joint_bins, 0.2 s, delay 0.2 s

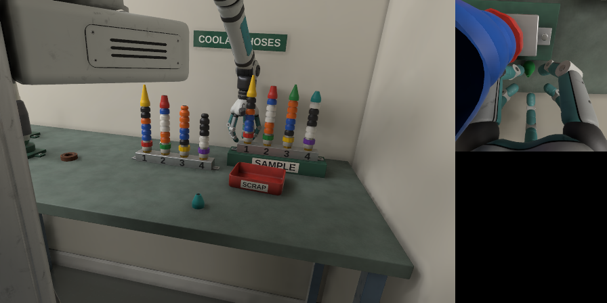R joints -20 72 62 0 45 -51, 684 229 939, 0 0 -100, 32 95 -1, 50, tips 0 -33 146, 32 -10 146, 20 27 146, -20 27 146, -32 -11 146. Torso joints 911. Base. Camera -85 -428 1231, 68 65 -33, 70 -71 6

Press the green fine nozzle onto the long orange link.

128 128 128 128 128 128 82 128 128 128 128 128 128 128 128 128 128 128 128 128 128 128 128 128 128 128
